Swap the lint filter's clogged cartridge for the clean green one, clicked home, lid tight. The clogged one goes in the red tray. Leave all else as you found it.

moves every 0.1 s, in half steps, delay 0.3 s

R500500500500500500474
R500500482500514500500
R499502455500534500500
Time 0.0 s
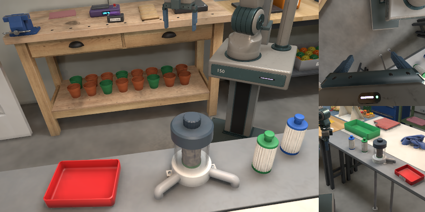C535 R513586510500600499588500453110e588493540

R499504422502556502500
R499504400500572502500
R500504388500582502500
R498504385500586500500
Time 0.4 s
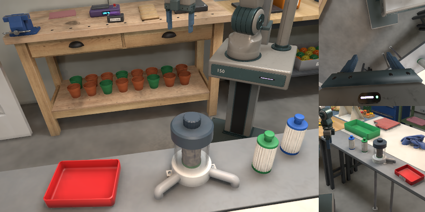C535 R513587504500600499580500440084e586493538

R498504384498586500500
R498504384498586502500
R498504384498586502500
R498506384498586502500
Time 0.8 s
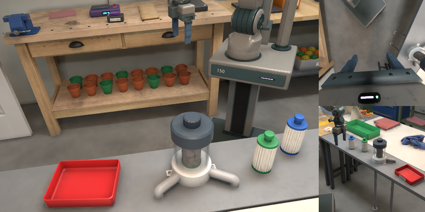C535 R513587481500600501532501405084e579493528

R498506385500586502500
R500504386500586502500
R500504386498586502500
R500504386498586502500
